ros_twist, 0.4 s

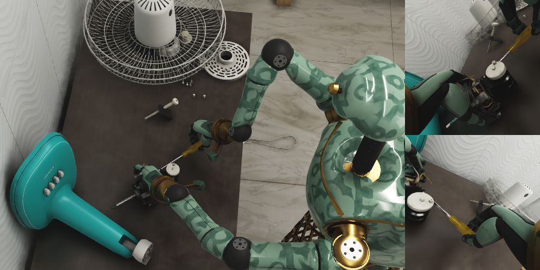R 423 -165 53, 15 8 -99, 71 -70 5, 11, tips 12 26 105, 17 49 106, 3 50 105. L 531 -36 49, 13 -11 -99, -68 72 -17, 71, tips 4 1 103, 19 -84 106, 3 -81 105. Camera 373 714 1615, 2 -50 -86, -100 -9 3

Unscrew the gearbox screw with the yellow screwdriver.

right_twist: {linear: {x: 0.002, y: -0.006, z: -0.004}, angular: {x: 0.73, y: 0.68, z: 0.02}}
right_gripper: {position: 0.001}
right_thumb: {thumb_x: 0.000, thumb_y: 0.000, thumb_z: 0.000}
right_index: {index_x: 0.000, index_y: 0.000, index_z: 0.000}
right_middle: {middle_x: 0.000, middle_y: 0.000, middle_z: 0.000}
left_twist: {linear: {x: 0.000, y: 0.000, z: 0.000}, angular: {x: 0.00, y: 0.00, z: 0.00}}
left_gripper: {position: 0.056}
left_thumb: {thumb_x: 0.000, thumb_y: 0.000, thumb_z: 0.000}
left_index: {index_x: 0.000, index_y: 0.000, index_z: 0.000}
left_middle: {middle_x: 0.000, middle_y: 0.000, middle_z: 0.000}
